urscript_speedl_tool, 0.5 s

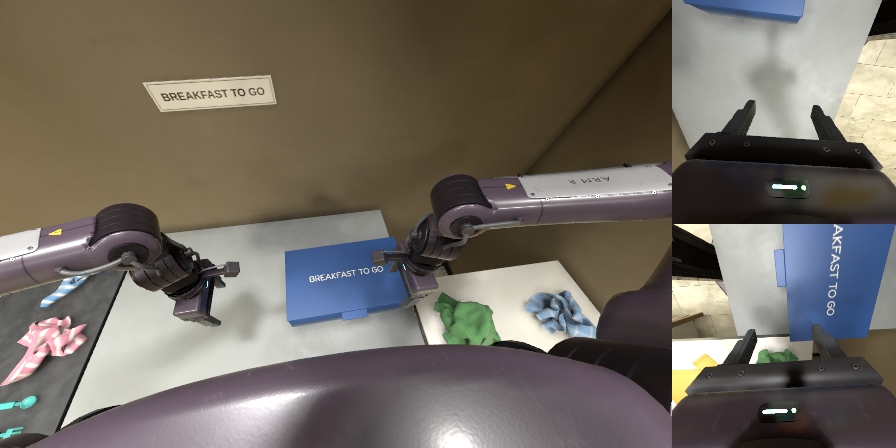R 155 535 200, -9 100 -3, -16 2 99, 80. L -284 548 163, 0 100 0, 16 0 -99, 80. Base. Head -8 54. Camera 808, 0 81 59, 100 0 0

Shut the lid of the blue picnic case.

halt
